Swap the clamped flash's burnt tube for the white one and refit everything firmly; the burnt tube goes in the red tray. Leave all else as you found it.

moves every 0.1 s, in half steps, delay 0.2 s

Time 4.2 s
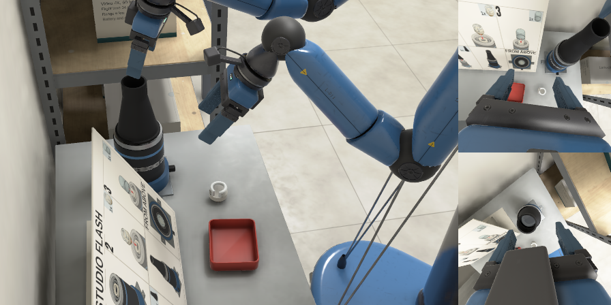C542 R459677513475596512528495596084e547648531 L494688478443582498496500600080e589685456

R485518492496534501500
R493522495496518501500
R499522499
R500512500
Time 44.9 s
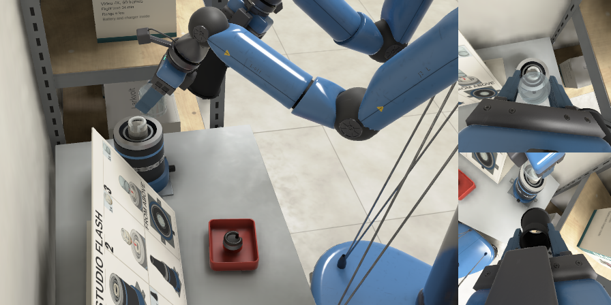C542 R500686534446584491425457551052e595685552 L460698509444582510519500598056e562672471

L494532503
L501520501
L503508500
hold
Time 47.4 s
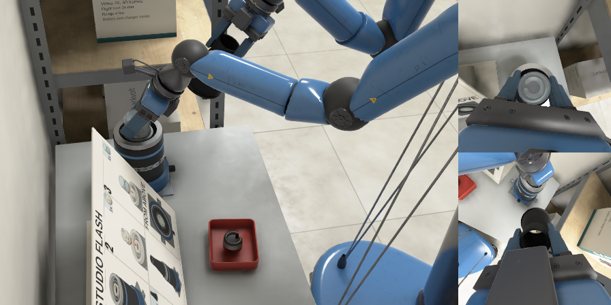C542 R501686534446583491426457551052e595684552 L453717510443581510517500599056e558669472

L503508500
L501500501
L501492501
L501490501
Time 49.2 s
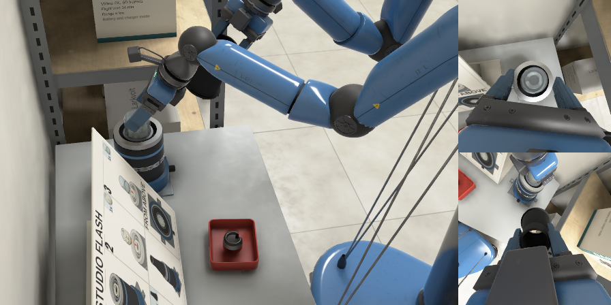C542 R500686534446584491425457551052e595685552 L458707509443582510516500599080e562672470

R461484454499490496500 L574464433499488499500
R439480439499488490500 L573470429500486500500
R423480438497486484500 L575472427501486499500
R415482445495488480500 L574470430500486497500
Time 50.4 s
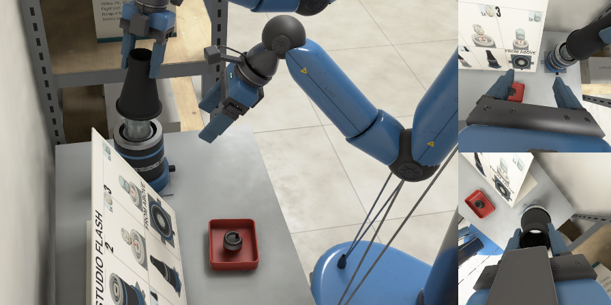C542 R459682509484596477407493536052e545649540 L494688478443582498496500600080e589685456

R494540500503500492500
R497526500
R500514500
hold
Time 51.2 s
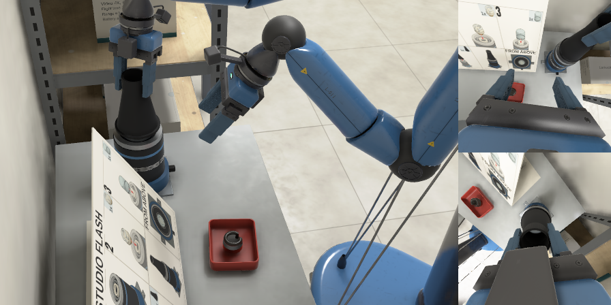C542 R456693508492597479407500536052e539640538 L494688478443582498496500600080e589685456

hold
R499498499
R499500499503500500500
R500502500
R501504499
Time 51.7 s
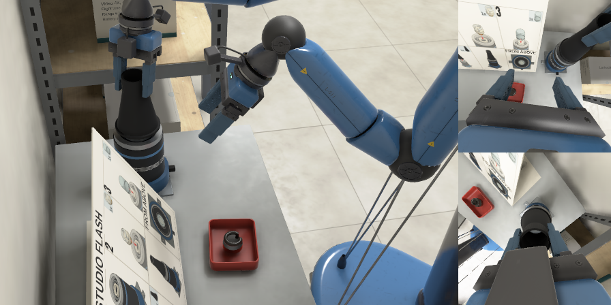C542 R456693508492597479407501536052e539639539 L494688478443582498496500600080e589685456

R500508500
R500512500
R501510501
R501506501
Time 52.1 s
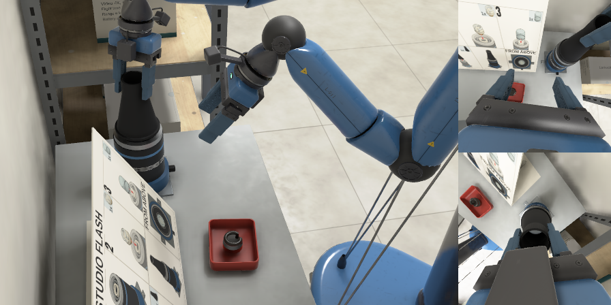C542 R456695508492598480407500536052e538638538 L494688478443582498496500600080e589685456

R500504500
hold
hold
hold
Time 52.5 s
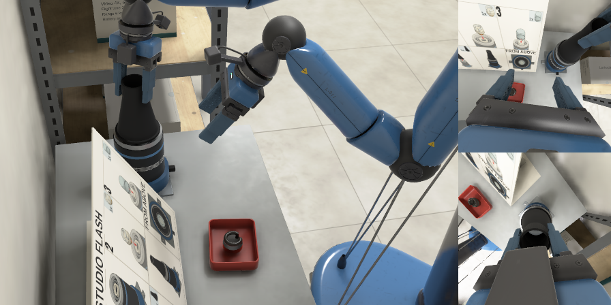C542 R456696508492598480407500536052e538638538 L494688478443582498496500600080e589685456

R499504501500520500500
R499504501500542500500
R497504503500566500500
R498504504500588500500
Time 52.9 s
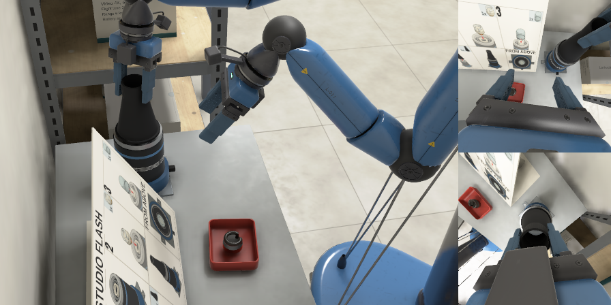C542 R456696508491598481409500542052e539639538 L494688478443582498496500600080e589685456

R497504506500598500500
R498504507500600500500 L500500500
R500504506499600501500
R500504506500596500500
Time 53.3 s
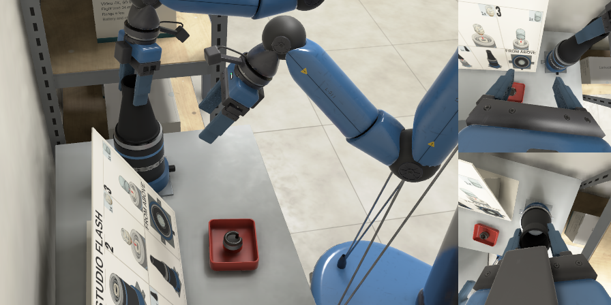C542 R455696509482598489450500586052e543645536 L494688478443582498496500600080e589685456

R501502504500582500500
R501502504500568500500
R501502504500554500500
R503502503500540500500
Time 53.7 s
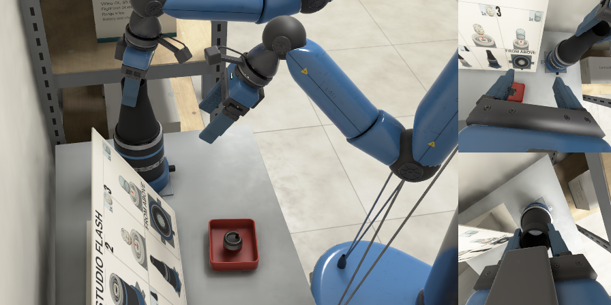C542 R455696510479598504517500599052e543644532 L494688478443582498496500600080e589685456

R501500501500528500500
R501500501501520501500
R501496501501514501500
R501494501
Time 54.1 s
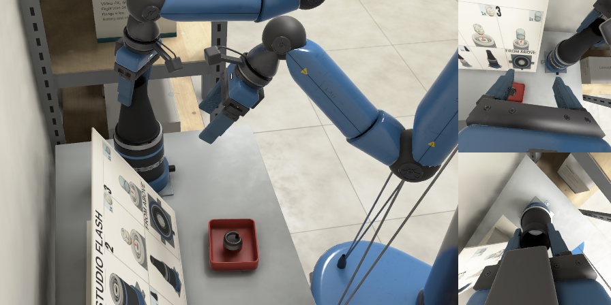C542 R455696510481598509546500589052e542640531 L494688478443582498496500600080e589685456

hold
hold
hold
R500496500499504501532
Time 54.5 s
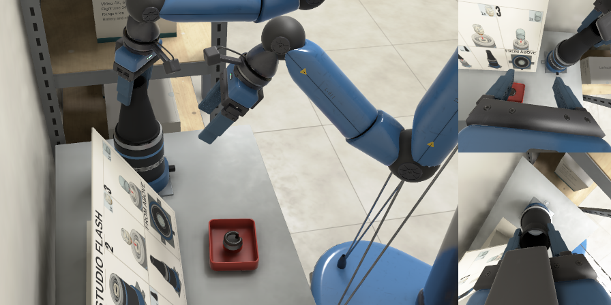C542 R455696510481598511549500587052e542641530 L494688478443582498496500600080e589685456

hold
hold
hold
hold
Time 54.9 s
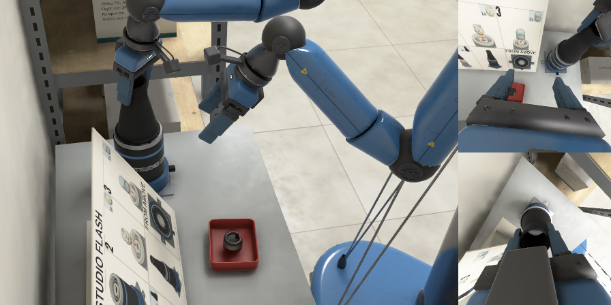C542 R455696510481598511550500587053e542640530 L494688478443582498496500600080e589685456

R503498500
R500486500498500504500
R499472499498500510500
R499454499495500515500
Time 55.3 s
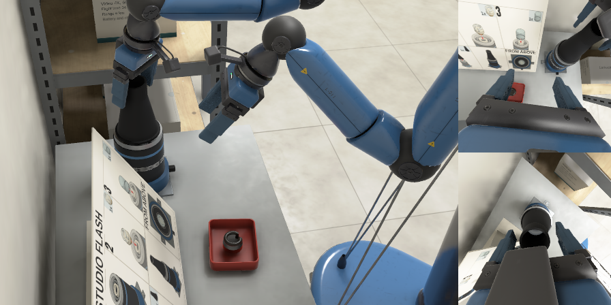C542 R455695510481598511551500586084e542641530 L494688478443582498496500600080e589685456

R503446500493500519500
R522458507491498519500
R545474511486496518500
R566480516484496518500
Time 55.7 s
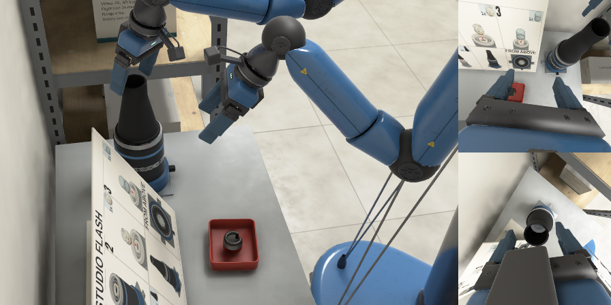C542 R455686510470595507550509586084e546648532 L494688478443582498496500600080e589685456

R578482521482496519500
R578484518482496519500
R570484515484496518500
R550488511488496511500
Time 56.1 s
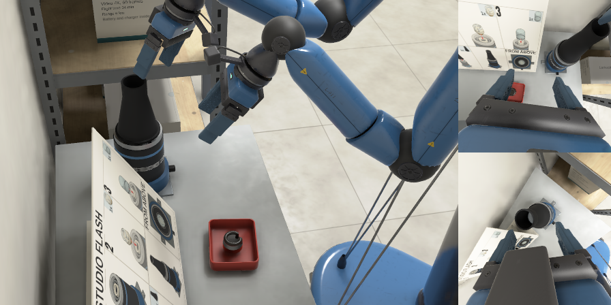C542 R468681514456590495545527585084e561666538 L494688478443582498496500600080e589685456

R531494507493498507500
R514498504
hold
hold
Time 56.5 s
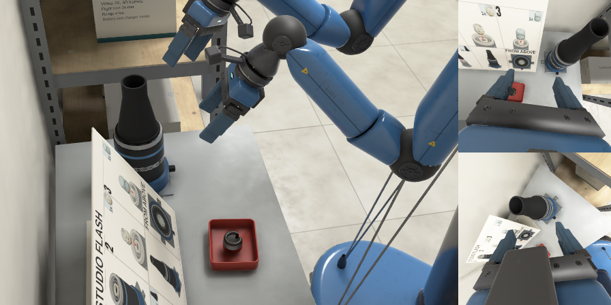C542 R480678516448584485540539583084e573675543 L494688478443582498496500600080e589685456

hold
hold
hold
hold
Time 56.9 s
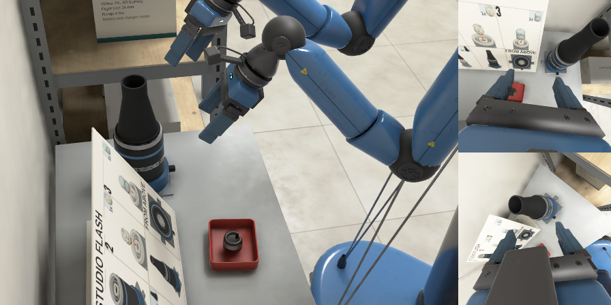C542 R481678517448584485540539583084e574675544 L494688478443582498496500600080e589685456

hold
hold
hold
hold
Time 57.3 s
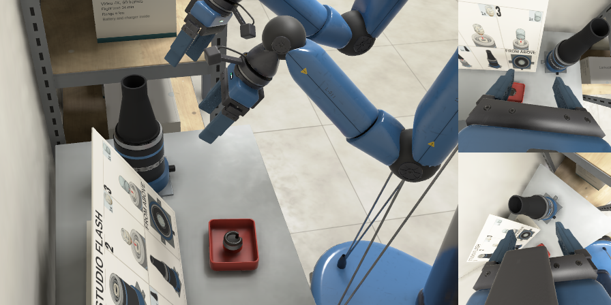C542 R481678517448584485540539583084e573675544 L494688478443582498496500600080e589685456

hold
hold
hold
hold
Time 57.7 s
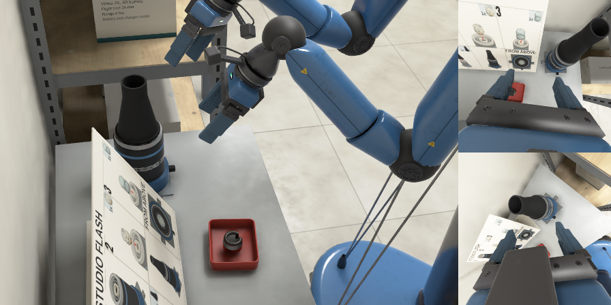C542 R481678517448584485540539583084e573675544 L494688478443582498496500600080e589685456

done
